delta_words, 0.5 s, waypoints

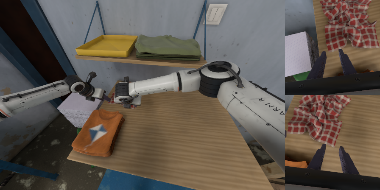R -70 466 406, 1 87 49, 99 4 -10, 42. L -253 466 456, 15 87 48, 97 -4 -22, 40. Base. Head -6 43. Camera 1376, 0 68 73, 100 0 0

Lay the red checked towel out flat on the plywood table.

R right 2 down 19 away 16 tipaway 1 cw 1 L right 1 down 19 away 15 ccw 1 B500500500
